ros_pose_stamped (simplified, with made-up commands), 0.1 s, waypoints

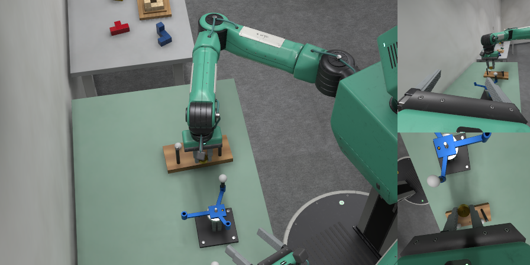R 512 -286 952, 0 0 -100, 93 -37 0, 28. L 605 93 1138, 24 -97 -7, -88 -18 -43, 110. Camera 1011 638 2488, -28 -53 -80, -87 50 -3
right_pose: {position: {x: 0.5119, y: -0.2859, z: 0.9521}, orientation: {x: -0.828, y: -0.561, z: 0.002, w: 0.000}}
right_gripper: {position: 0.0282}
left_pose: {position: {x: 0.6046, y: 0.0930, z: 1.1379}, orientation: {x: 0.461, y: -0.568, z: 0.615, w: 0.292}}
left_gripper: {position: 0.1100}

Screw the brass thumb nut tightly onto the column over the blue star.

right_pose: {position: {x: 0.5294, y: -0.2152, z: 0.9821}, orientation: {x: -0.736, y: -0.677, z: 0.004, w: 0.001}}
right_gripper: {position: 0.0014}
left_pose: {position: {x: 0.6045, y: 0.0929, z: 1.1375}, orientation: {x: 0.461, y: -0.568, z: 0.616, w: 0.292}}
